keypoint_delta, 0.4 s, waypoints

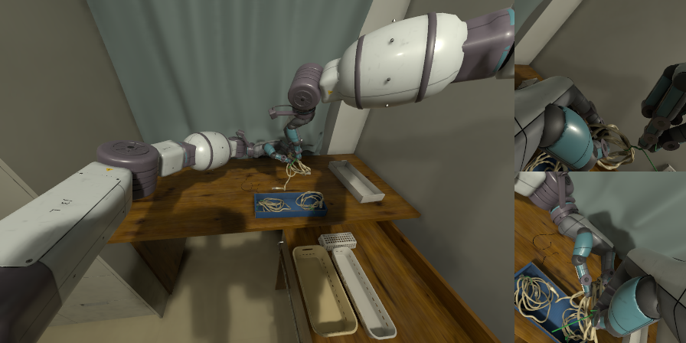R 147 316 556, 26 96 -14, -12 17 98, 0, tips 20 51 154, 25 64 155, 9 56 79. L 135 375 610, 64 19 -74, -77 10 -63, 0, tips 23 -51 151, 30 -67 153, 6 -67 151. Base. Head 0 36. Camera 752, 0 58 81, 100 0 0

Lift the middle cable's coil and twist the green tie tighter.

R474506495542485502523494503t505531486i506469485m500500500 L525496512447508472460509468t502479491i499514494m500504499 B500500500
